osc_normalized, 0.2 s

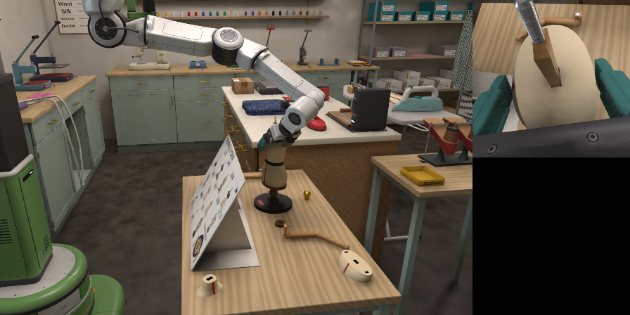R 850 -73 237, -20 71 -68, 96 26 0, 91. Base. Camera 549 -1271 654, 13 93 -35, 99 -14 -1

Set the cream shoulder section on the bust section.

[0.028, -0.102, 0.126, 0.000, 0.000, 0.000, -0.93, 0.000, 0.000, 0.000]
